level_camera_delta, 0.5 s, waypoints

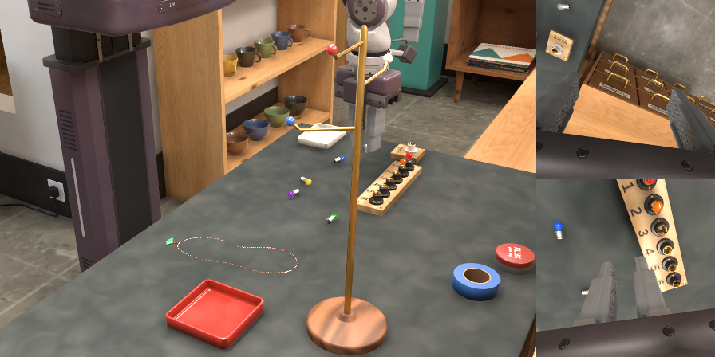R 158 447 1016, 2 100 -1, 75 -2 -66, 22. L 272 324 1263, -1 100 -1, 26 1 97, 94. Camera 526, 0 45 89, 100 1 0

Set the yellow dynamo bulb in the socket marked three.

R439514491500393503500 L500500500500500500500
